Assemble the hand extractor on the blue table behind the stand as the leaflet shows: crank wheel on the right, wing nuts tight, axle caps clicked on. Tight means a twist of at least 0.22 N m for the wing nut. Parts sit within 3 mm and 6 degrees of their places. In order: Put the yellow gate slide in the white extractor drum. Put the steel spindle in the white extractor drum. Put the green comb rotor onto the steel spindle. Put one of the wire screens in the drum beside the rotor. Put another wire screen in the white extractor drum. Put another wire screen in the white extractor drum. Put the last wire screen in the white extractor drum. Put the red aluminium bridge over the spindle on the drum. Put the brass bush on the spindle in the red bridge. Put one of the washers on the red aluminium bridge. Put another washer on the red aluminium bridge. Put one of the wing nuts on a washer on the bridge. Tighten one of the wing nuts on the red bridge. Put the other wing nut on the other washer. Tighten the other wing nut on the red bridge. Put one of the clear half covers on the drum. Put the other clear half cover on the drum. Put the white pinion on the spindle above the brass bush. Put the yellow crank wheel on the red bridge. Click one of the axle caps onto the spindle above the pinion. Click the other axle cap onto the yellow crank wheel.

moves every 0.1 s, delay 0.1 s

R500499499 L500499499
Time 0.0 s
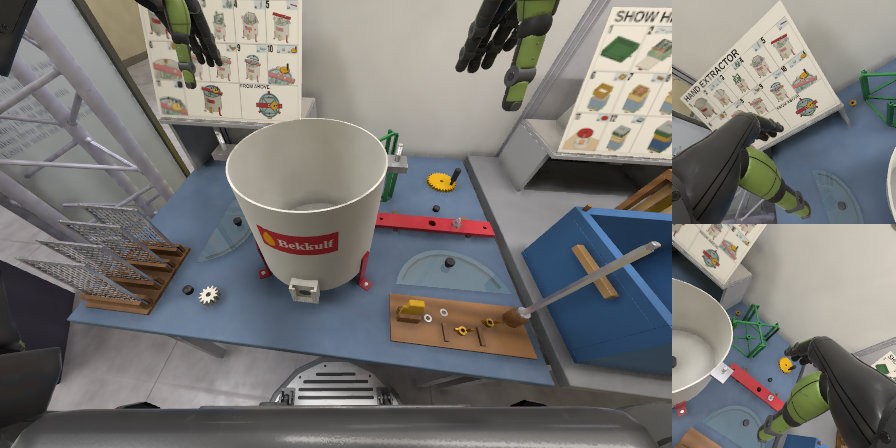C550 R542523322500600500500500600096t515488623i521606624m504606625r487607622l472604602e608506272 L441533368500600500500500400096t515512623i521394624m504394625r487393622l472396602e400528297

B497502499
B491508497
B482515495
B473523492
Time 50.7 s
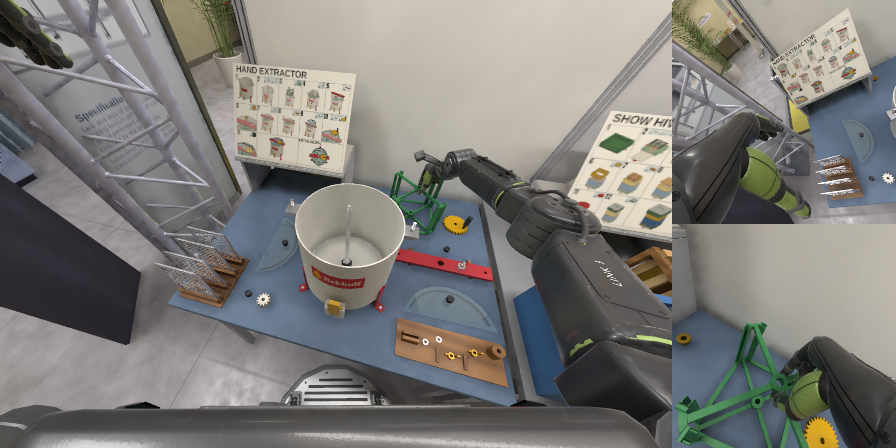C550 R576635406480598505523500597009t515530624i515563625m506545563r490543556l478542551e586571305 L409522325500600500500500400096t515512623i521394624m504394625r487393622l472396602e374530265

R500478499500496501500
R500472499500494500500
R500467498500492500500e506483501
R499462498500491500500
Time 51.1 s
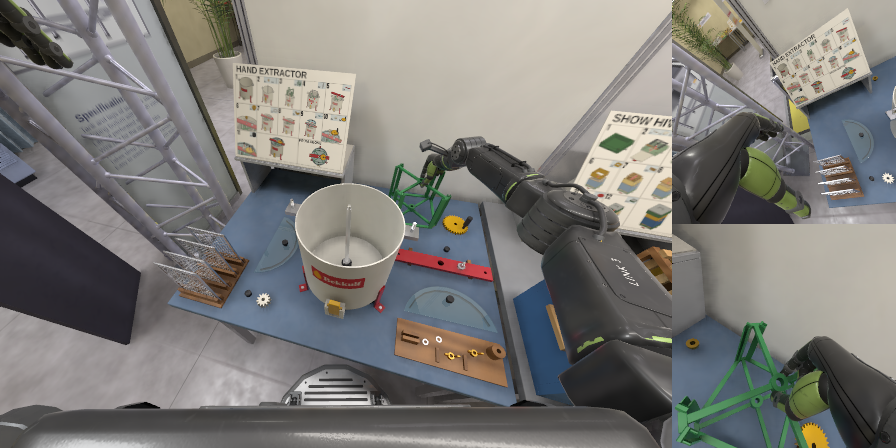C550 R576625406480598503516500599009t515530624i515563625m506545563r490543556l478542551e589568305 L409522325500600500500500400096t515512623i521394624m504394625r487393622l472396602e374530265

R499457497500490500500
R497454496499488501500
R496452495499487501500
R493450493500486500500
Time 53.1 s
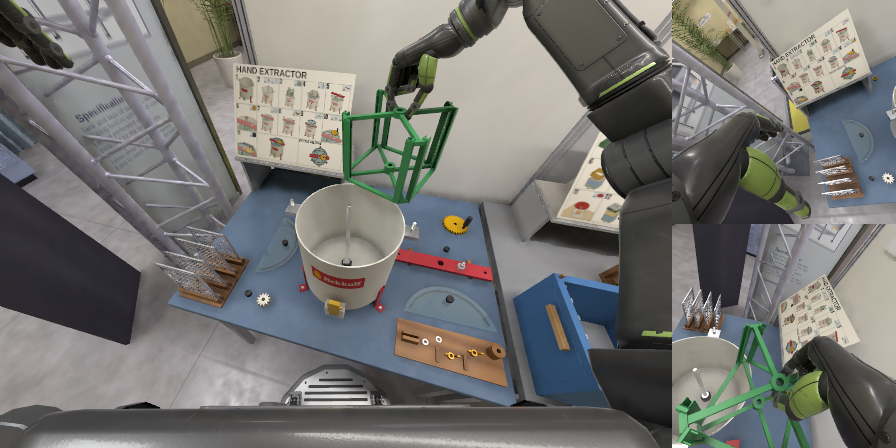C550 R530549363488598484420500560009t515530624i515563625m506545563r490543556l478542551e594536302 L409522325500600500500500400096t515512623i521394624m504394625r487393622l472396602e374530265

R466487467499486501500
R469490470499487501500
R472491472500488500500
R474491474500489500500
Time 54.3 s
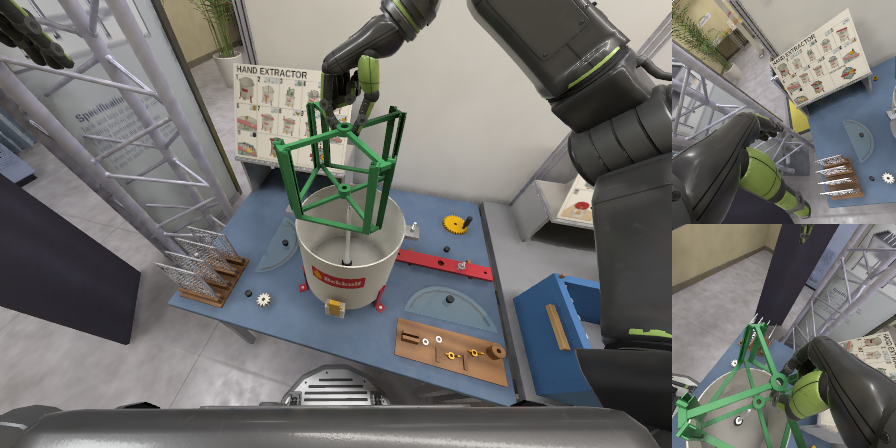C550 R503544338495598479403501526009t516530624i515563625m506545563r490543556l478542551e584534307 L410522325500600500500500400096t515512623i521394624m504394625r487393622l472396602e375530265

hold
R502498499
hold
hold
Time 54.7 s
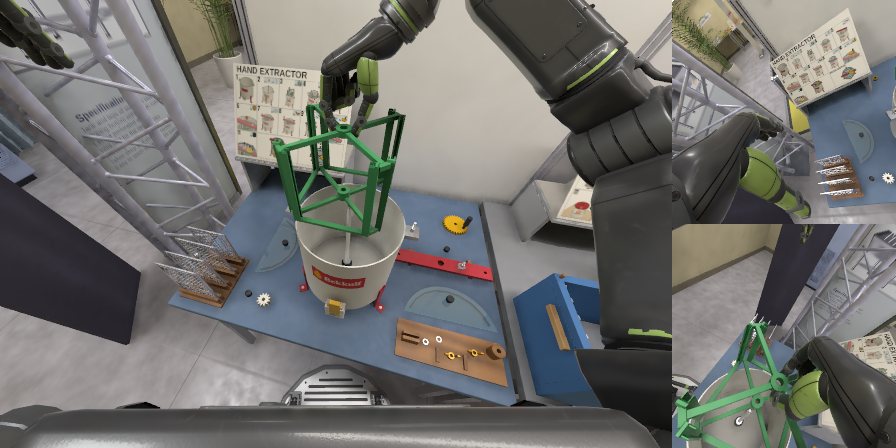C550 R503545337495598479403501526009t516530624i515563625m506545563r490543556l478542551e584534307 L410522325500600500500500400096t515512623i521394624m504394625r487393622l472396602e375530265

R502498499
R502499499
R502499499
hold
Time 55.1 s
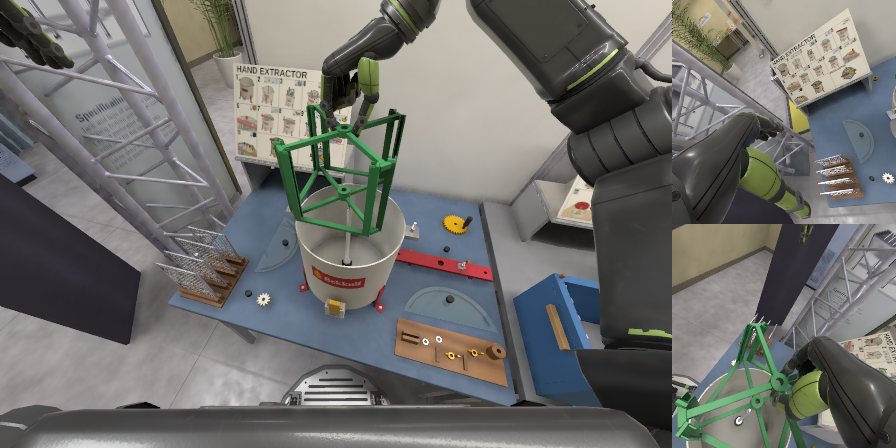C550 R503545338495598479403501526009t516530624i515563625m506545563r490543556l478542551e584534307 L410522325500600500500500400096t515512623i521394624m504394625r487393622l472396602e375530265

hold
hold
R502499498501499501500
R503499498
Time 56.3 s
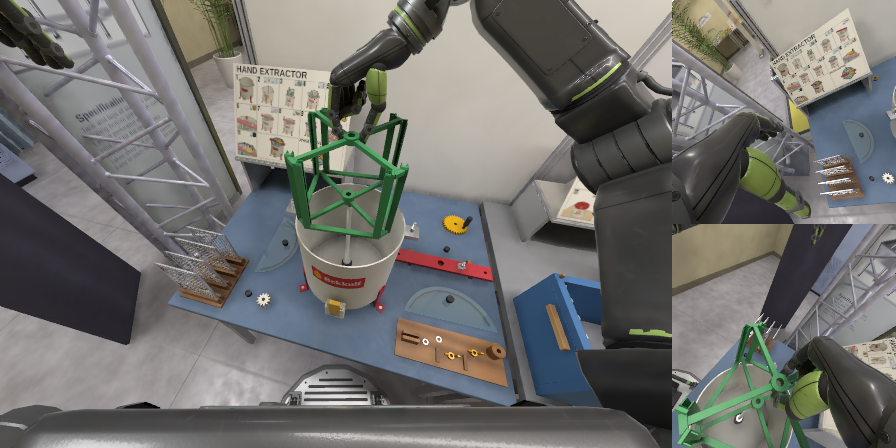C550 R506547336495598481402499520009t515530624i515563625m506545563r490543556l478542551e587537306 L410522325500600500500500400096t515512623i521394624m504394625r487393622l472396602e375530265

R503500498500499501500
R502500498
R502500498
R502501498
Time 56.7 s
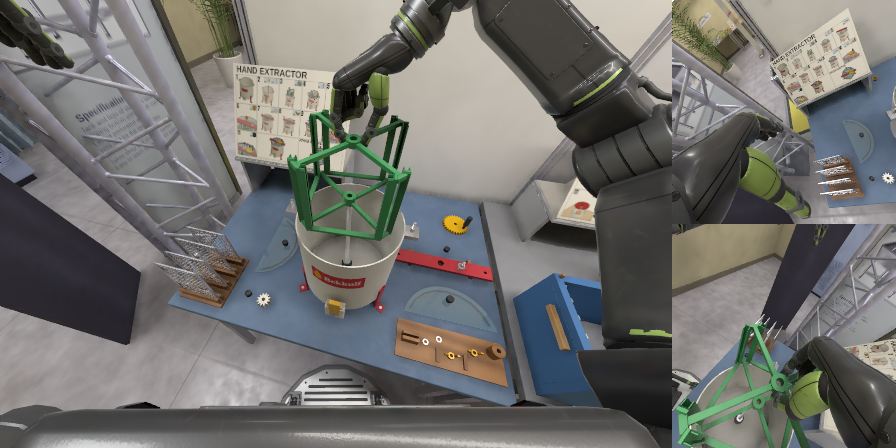C550 R507548336494598481402498519009t515530624i515563625m506545563r490543556l478542551e588538306 L410522325500600500500500400096t515512623i521394624m504394625r487393622l472396602e375530265

R501502499
R501503499
R501503499t504523492
R501502499
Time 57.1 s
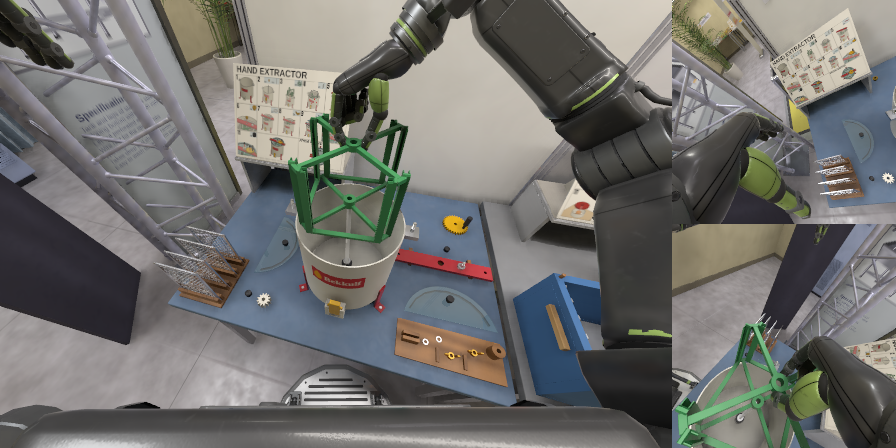C550 R507550336494598481402498519009t515530624i515563625m506545563r490543556l478542551e589539306 L410522325500600500500500400096t515512623i521394624m504394625r487393622l472396602e375530265

R501502498
R501502498
R502502499
R502502499
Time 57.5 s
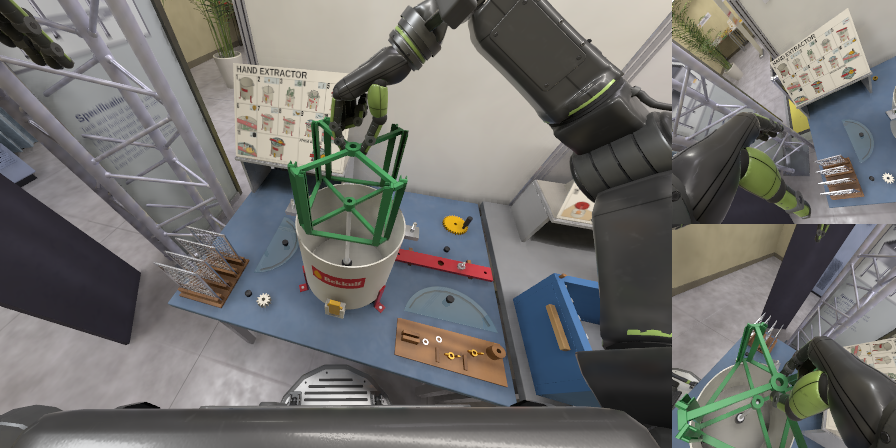C550 R507552336494598481402498519009t516530624i515563625m506545563r490543556l478542551e589540306 L410522325500600500500500400096t515512623i521394624m504394625r487393622l472396602e375530265

R501502499
R501502499
R501503498
R501503498
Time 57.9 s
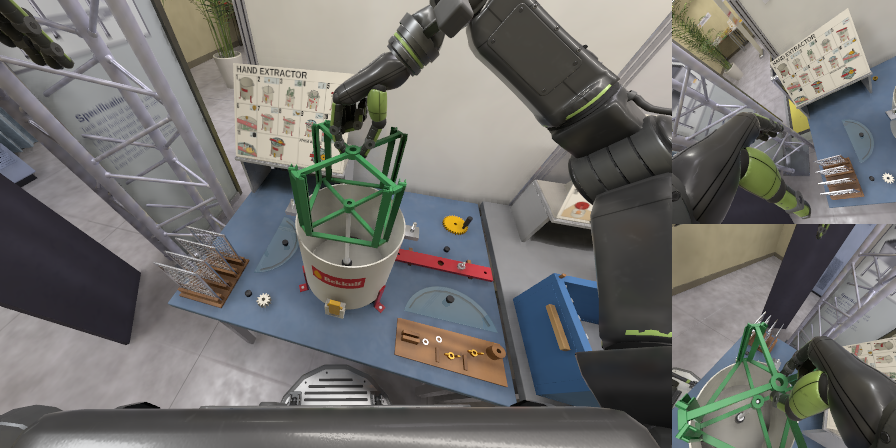C550 R507553336494598481402498519009t516530624i515563625m506545563r490543556l478542551e590541306 L410522325500600500500500400096t515512623i521394624m504394625r487393622l472396602e375530265

hold
R502499499
hold
hold
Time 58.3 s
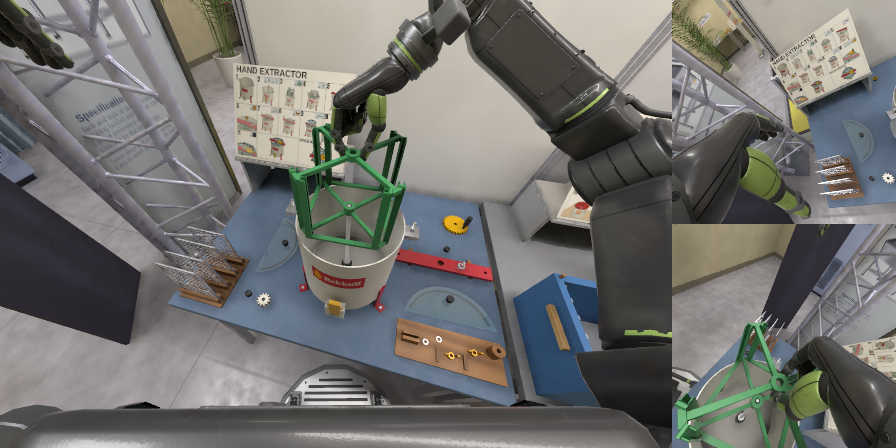C550 R507554336494598481402498519009t516530624i515563625m506545563r490543556l478542551e590542305 L410522325500600500500500400096t515512623i521394624m504394625r487393622l472396602e375530265

R501512499
R501527499e508513497
R502535499
R502536499
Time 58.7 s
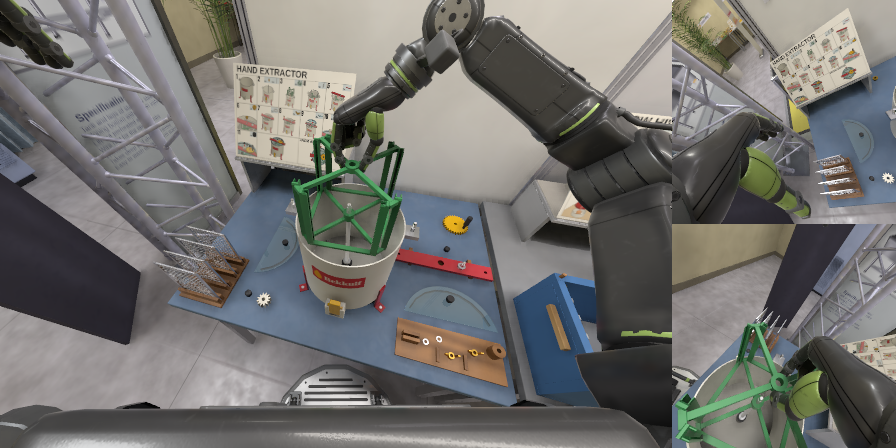C550 R507562336494598481402498519009t516530624i515563625m506545563r490543556l478542551e592544305 L410522325500600500500500400096t515512623i521394624m504394625r487393622l472396602e375530265

R502533499
R501526498
R501514498
hold
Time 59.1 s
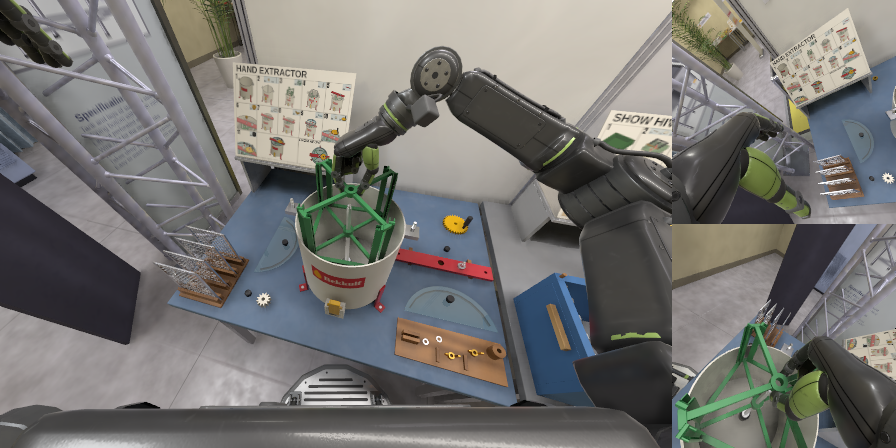C550 R507576336494598481402498519009t516530624i515563625m506545563r490543556l478542551e594552304 L410521325500600500500500400096t515512623i521394624m504394625r487393622l472396602e375530265

hold
hold
R501499498
R501502498
R501504498
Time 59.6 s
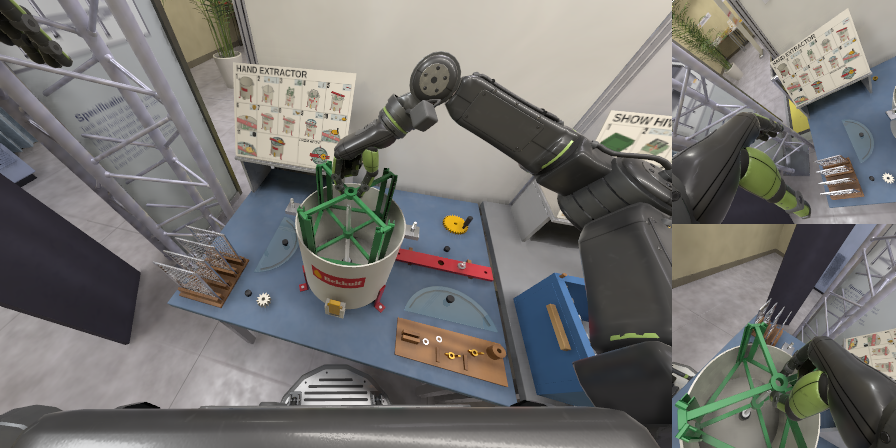C550 R507577335494598481402498519009t516530624i515563625m506545563r490543556l478542551e595553304 L410522325500600500500500400096t515512623i521394624m504394625r487393622l472396602e375530265

R502504499
R502504499
R501504499
R501504499
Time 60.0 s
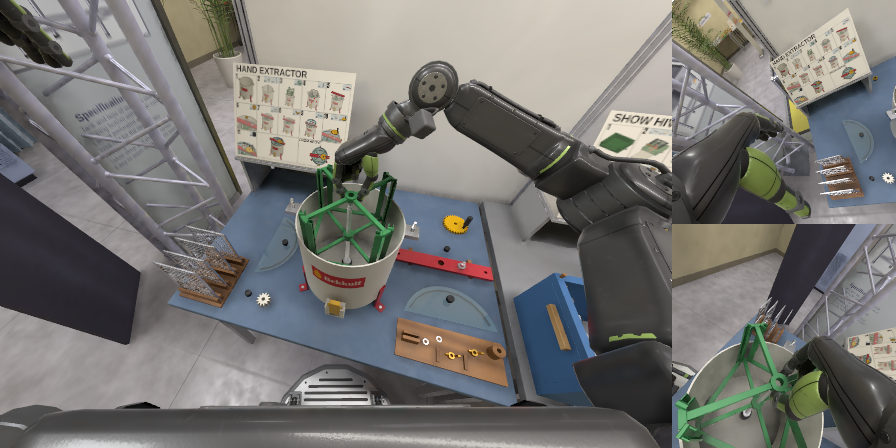C550 R507579335494598481402498519009t516530624i515563625m506545563r490543556l478542551e595554303 L410522325500600500500500400096t515512623i521394624m504394625r487393622l472396602e375530265

R501504499
R501504498
R501503498t501523492i504476491
R501503499
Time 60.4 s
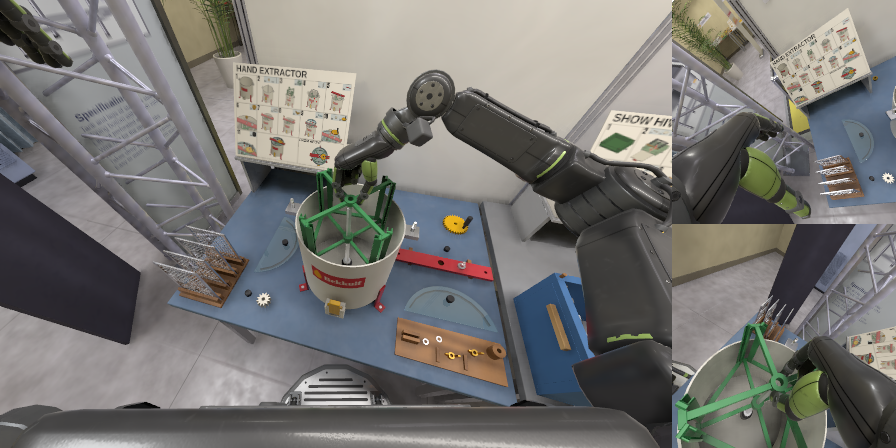C550 R507582335494598481402498519009t516530624i515563625m506545563r490543556l478542551e595556303 L410522325500600500500500400096t515512623i521394624m504394625r487393622l472396602e375530265

R501503499
R501503499
R501503499
R501502499
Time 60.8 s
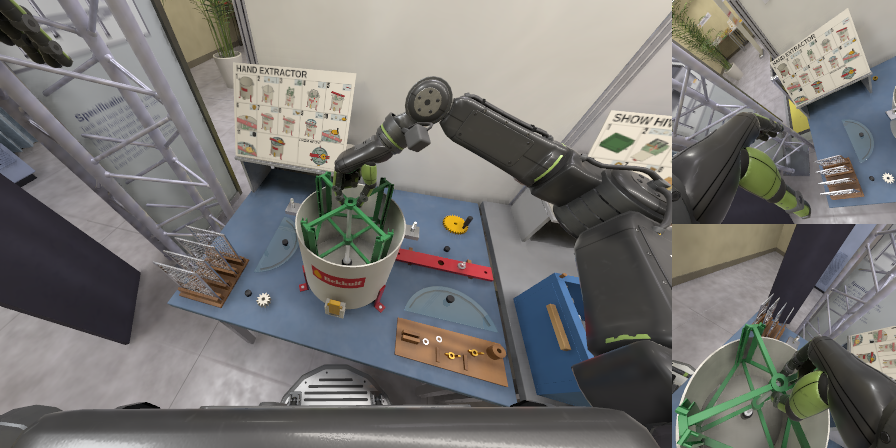C550 R507584335494598481402498519009t515530624i515563625m506545563r490543556l478542551e596557303 L410522325500600500500500400096t515512623i521394624m504394625r487393622l472396602e375530265

R501501499
R501501499
R501502498
R501502498
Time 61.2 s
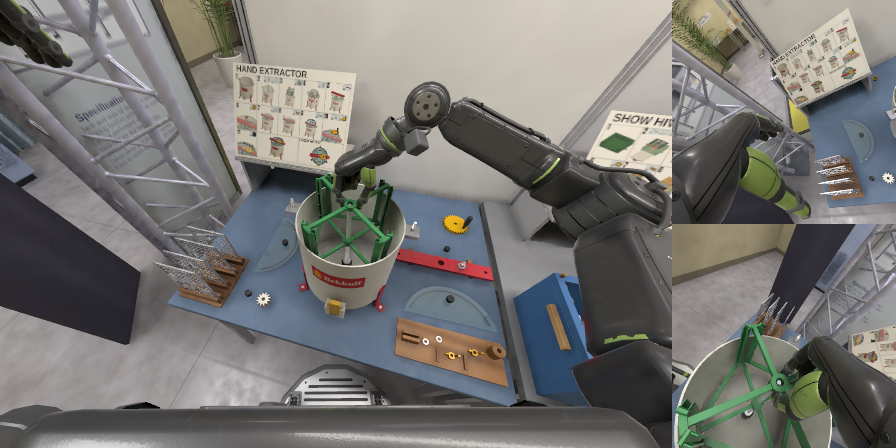C550 R507586335494598481402498519009t515530624i515563625m506545563r490543556l478542551e596558303 L410522325500600500500500400096t515512623i521394624m504394625r487393622l472396602e375530265

R501501499t504523492
R501501499e500498500
R501501499
R502501499
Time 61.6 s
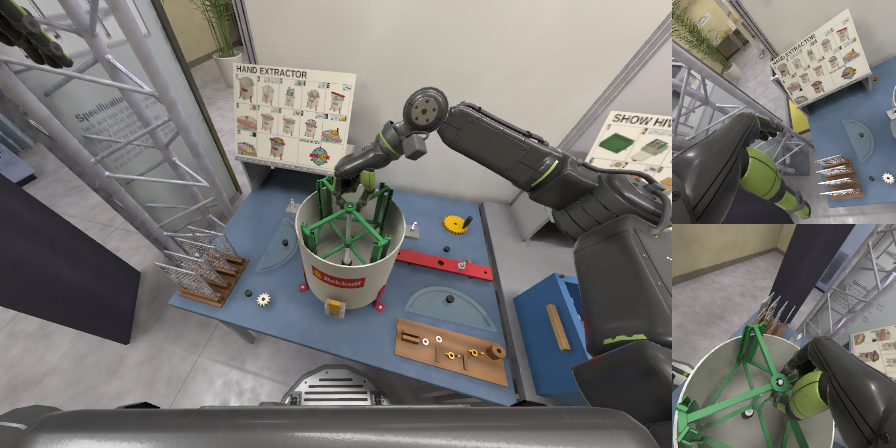C550 R507587335494598481402498519009t516530624i515563625m506545563r490543556l478542551e596558303 L410522325500600500500500400096t515512623i521394624m504394625r487393622l472396602e375530265

R502501499
hold
hold
R501506500496502501500
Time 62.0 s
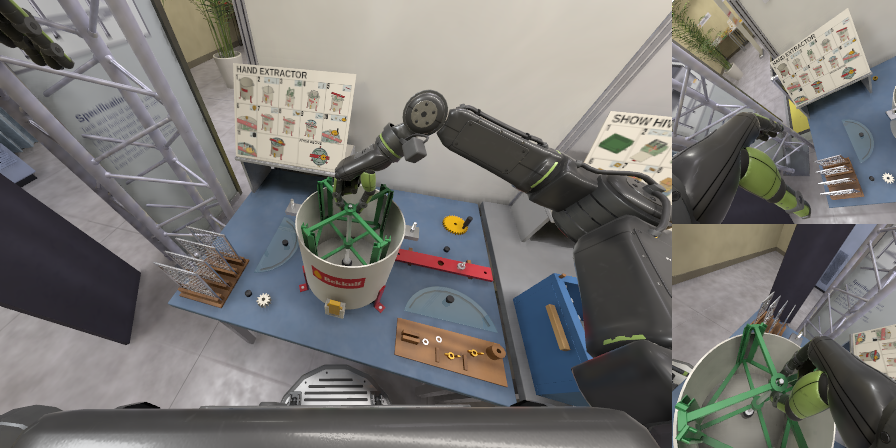C550 R507588335494598481402498519009t516530624i515563625m506545563r490543556l478542551e596559303 L409522325500600500500500400096t515512623i521394624m504394625r487393622l472396602e374530265

R502513501492503502500
R503517502490504502500
R503518503489504502500
R503521502490503503500
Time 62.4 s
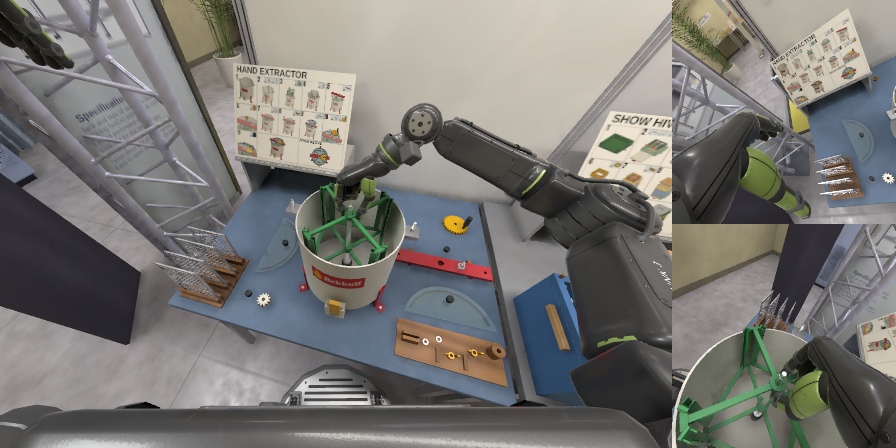C550 R508594336491595470403498524009t516530624i515563625m506545563r490543556l478542551e596563302 L410522325500600500500500400096t515512623i521394624m504394625r487393622l472396602e375530265

R502524501491503503500
R502525500493502502500
R502524499495501501500
R502517499e498506500
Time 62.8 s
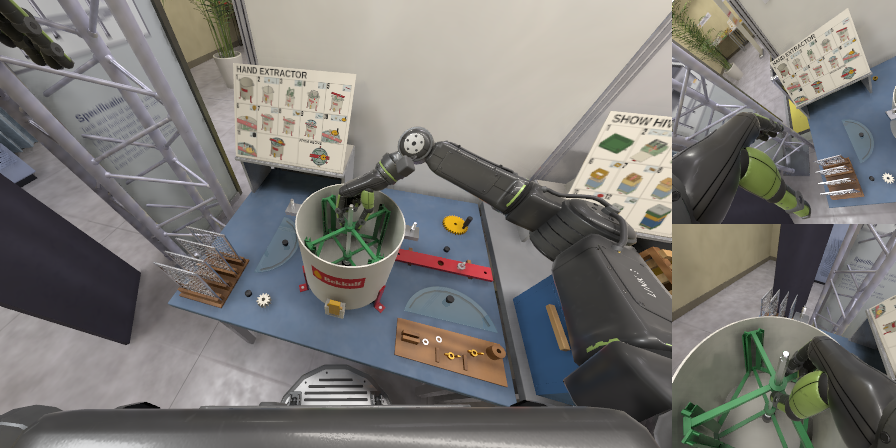C550 R508606337486589458404498528009t515530624i515563625m506545563r490543556l478542551e594571301 L410522325500600500500500400096t515512623i521394624m504394625r487393622l472396602e374530265

R501508499499500500500
R501502499
hold
hold
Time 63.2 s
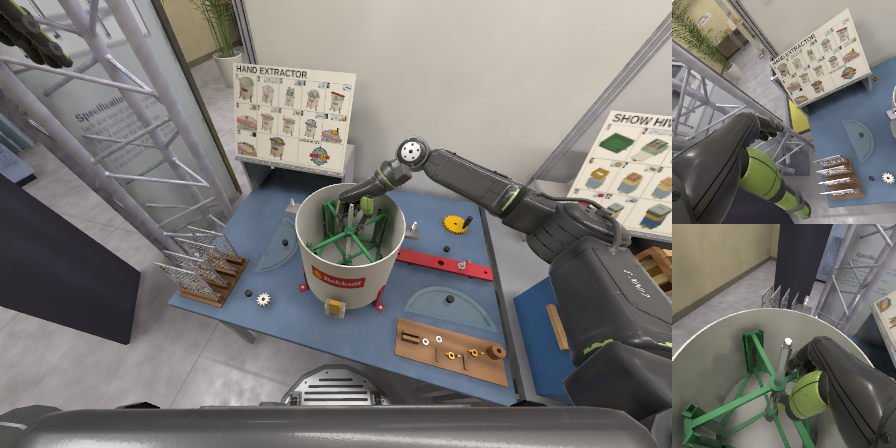C550 R508608337486589457404498528009t515530624i515563625m506545563r490543556l478542551e594572302 L409522325500600500500500400096t515512623i521394624m504394625r487393622l472396602e375530265

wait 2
Li501500500r500508501l500501501
Li502500500m501500500r500538496l502520507
Li502500500m502500500r502562471l505552498
Lr502552451l507561471
Lr503524452l505539452
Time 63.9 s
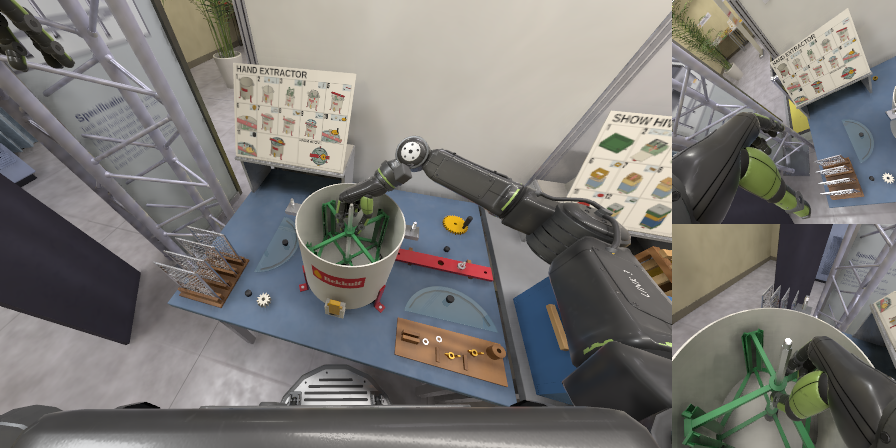C550 R508609337486589457404498528009t515530624i515563625m506545563r490543556l478542551e594572302 L410522325500600500500500400096t515512623i523395624m505394625r488449604l475437606e375530265

Lr501504474l502512465
Ll500500484
Lr500500498l500499495
R501500499t502512497i502488496 L500507498t500489501i500515501m500512500
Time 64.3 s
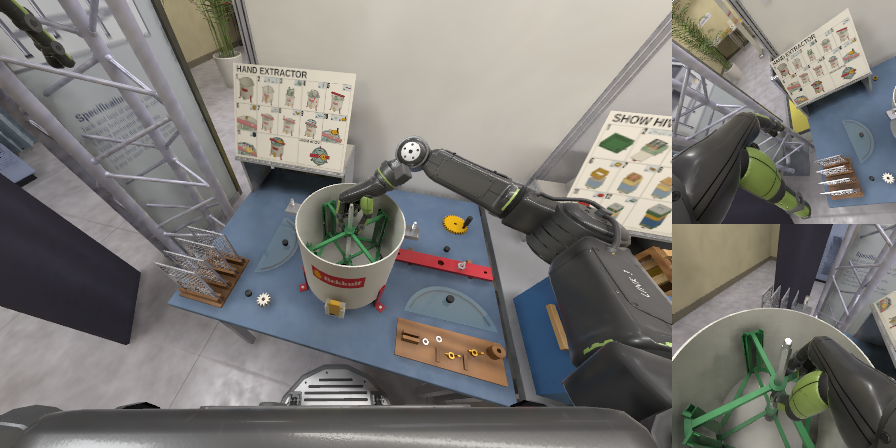C550 R508609337486589457404498528009t515530624i515563625m506545563r490543556l478542551e594572302 L410522325500600500500500400096t515512623i523394624m506394625r490460567l479462563e375530265

Rt499500500i500499500 L498521498500502500500t500488501
Rt500498500i500502500 L495534497500503500500t500487501i501512500m500512500
Rt500496500i500504500 L494542497500503500500t500488500i501511500m500512500
R501495499t500491500i500510500m500500502r500499502l500499501 L494546497500503500500t500488500i500512500m500512500
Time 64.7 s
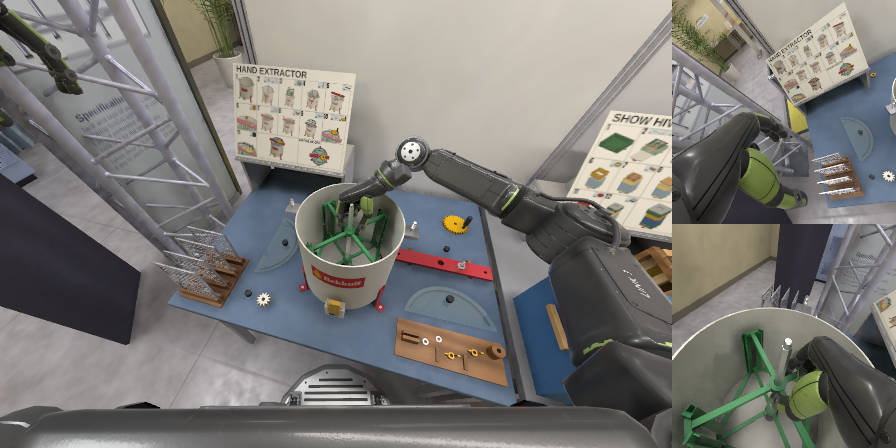C550 R508609337486589457404498528012t515528624i515565625m506545563r490543556l478542551e593572302 L408531325500600500497500400077t515500624i523410625m506406625r490460566l478461560e371536261

R501486499t500488500i500513500m500499505r500497503l501498505 L494547497500504500500t500489500i500512500m500512500
R501476499t500492500i500509500m500500506r500498506l500499503 L494547496500504500500t500489500i500512500m500512500
R501467499m500500506r500499504l501498503 L494547496501503499500t500490500i500507500m500512500
R501460499m500500506l501498503 L493547497501503499500t500490500i500506500m500505500
